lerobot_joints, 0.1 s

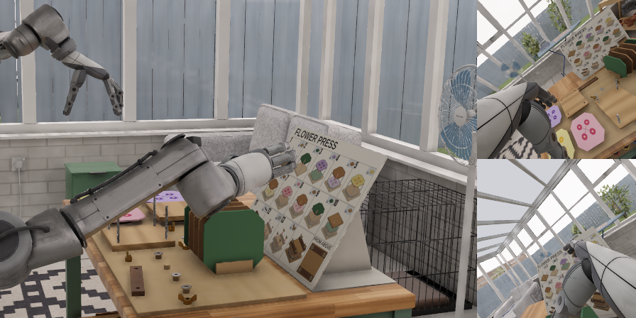R joints 35 38 -5 84 99 -41 23, 788 -269 243, 16 97 -16, 96 -12 24, 104, tips 6 -39 115, 25 142 112, 7 143 112, -11 143 109. L joints 65 72 -49 137 61 -89 78, 573 202 289, 0 1 -100, -100 0 0, 104, tips 9 10 133, 25 -112 135, 7 -113 135, -11 -113 131. Torso joints 739. Base. Camera 274 -1629 526, 34 92 -19, 94 -34 3
{"right_j1.pos": 35.1, "right_j2.pos": 38.1, "right_j3.pos": -4.8, "right_j4.pos": 84.4, "right_j5.pos": 99.0, "right_j6.pos": -41.0, "right_j7.pos": 23.1, "right_grip.pos": 100, "right_thumb_x.pos": 5.7, "right_thumb_y.pos": -39.2, "right_thumb_z.pos": 114.9, "right_index_x.pos": 24.8, "right_index_y.pos": 142.2, "right_index_z.pos": 111.7, "right_middle_x.pos": 6.7, "right_middle_y.pos": 142.9, "right_middle_z.pos": 112.1, "right_ring_x.pos": -11.5, "right_ring_y.pos": 142.9, "right_ring_z.pos": 108.6, "left_j1.pos": 64.6, "left_j2.pos": 71.6, "left_j3.pos": -49.4, "left_j4.pos": 137.3, "left_j5.pos": 61.2, "left_j6.pos": -88.6, "left_j7.pos": 77.9, "left_grip.pos": 100, "left_thumb_x.pos": 8.8, "left_thumb_y.pos": 9.9, "left_thumb_z.pos": 133.1, "left_index_x.pos": 24.9, "left_index_y.pos": -112.5, "left_index_z.pos": 134.8, "left_middle_x.pos": 6.5, "left_middle_y.pos": -112.6, "left_middle_z.pos": 135.3, "left_ring_x.pos": -11.4, "left_ring_y.pos": -113.2, "left_ring_z.pos": 131.3, "t1.pos": 739.4, "forward.pos": 0.0, "left.pos": 0.0, "turn_left.pos": 0.0}

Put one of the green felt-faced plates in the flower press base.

{"right_j1.pos": 36.0, "right_j2.pos": 35.4, "right_j3.pos": -1.0, "right_j4.pos": 78.7, "right_j5.pos": 99.0, "right_j6.pos": -49.1, "right_j7.pos": 24.4, "right_grip.pos": 100, "right_thumb_x.pos": 6.0, "right_thumb_y.pos": -39.6, "right_thumb_z.pos": 114.9, "right_index_x.pos": 24.7, "right_index_y.pos": 142.1, "right_index_z.pos": 112.2, "right_middle_x.pos": 6.6, "right_middle_y.pos": 142.4, "right_middle_z.pos": 112.4, "right_ring_x.pos": -11.4, "right_ring_y.pos": 143.2, "right_ring_z.pos": 108.9, "left_j1.pos": 64.6, "left_j2.pos": 71.7, "left_j3.pos": -49.4, "left_j4.pos": 137.4, "left_j5.pos": 61.3, "left_j6.pos": -88.6, "left_j7.pos": 77.9, "left_grip.pos": 100, "left_thumb_x.pos": 8.8, "left_thumb_y.pos": 9.9, "left_thumb_z.pos": 133.1, "left_index_x.pos": 24.9, "left_index_y.pos": -112.5, "left_index_z.pos": 134.8, "left_middle_x.pos": 6.5, "left_middle_y.pos": -112.5, "left_middle_z.pos": 135.3, "left_ring_x.pos": -11.4, "left_ring_y.pos": -113.2, "left_ring_z.pos": 131.3, "t1.pos": 739.4, "forward.pos": -0.1, "left.pos": -0.1, "turn_left.pos": 0.0}
